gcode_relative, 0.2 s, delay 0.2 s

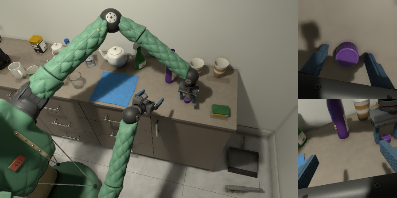R 615 484 163, 27 90 -34, 96 -29 0, 110. L 800 609 20, 0 -1 -100, -98 18 0, 66. Camera 825 -212 1123, -19 56 -80, 97 25 -5

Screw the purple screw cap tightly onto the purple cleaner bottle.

T1 G91 G1 X-0.1 Y0.1 Z0.0
T2 G91 G1 X0.0 Y0.5 Z0.0 A-0.1 B0.1 C-0.1 S26.2
